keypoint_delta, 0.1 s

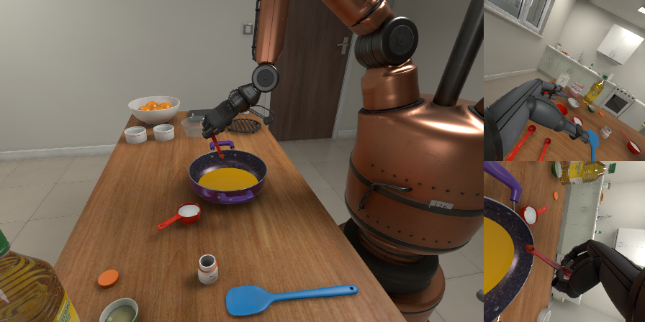R -82 302 679, -41 80 45, -71 3 -70, 4, tips 14 26 91, 16 48 92, 5 37 56, -8 35 50. L 270 291 153, -79 18 59, 60 0 80, 81, tips 13 10 103, 18 -89 104, 3 -89 105, -11 -90 102. Camera 501, 1 49 87, 100 -2 0

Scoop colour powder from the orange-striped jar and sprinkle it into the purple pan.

R505501501494480521499482529t500503499i501496498m500500500r500500500 L500500500
